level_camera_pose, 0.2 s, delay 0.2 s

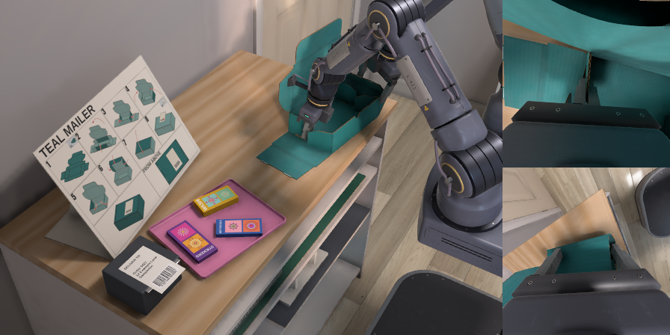R 342 966 1492, -22 96 17, 50 26 -82, 96. L 149 1023 1343, -19 98 12, 53 0 85, 2. Base. Camera 1040, 0 65 76, 100 0 0
R585742623478596517550526418096 L537756586481598512553500585002 B500500500

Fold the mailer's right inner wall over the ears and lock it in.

R596745627470595491561512422095 L539759585483598512556500583000
